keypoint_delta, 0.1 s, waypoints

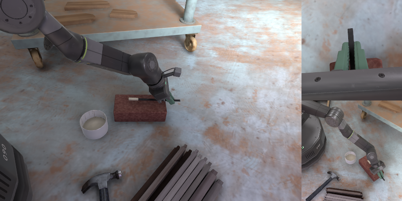R 121 544 523, 54 83 11, 4 10 -99, 9. Camera 627, 5 73 69, 100 -6 0

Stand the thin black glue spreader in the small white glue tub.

R493464500496507481493504490
